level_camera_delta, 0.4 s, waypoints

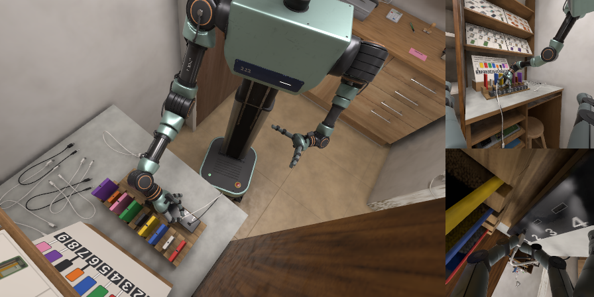R -67 912 118, 56 71 -41, 11 43 89, 47, tips 0 -10 145, 12 103 128, -12 6 143. L 355 803 416, -94 -20 -27, -29 5 96, 126, tips 0 96 132, 12 -103 128, -12 -103 128. Base. Camera 1848, 11 90 43, 99 -12 0

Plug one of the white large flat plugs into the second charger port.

R499507500500500500485t500513493m500485492 Lt500500500i500500500m500500500 B500500500
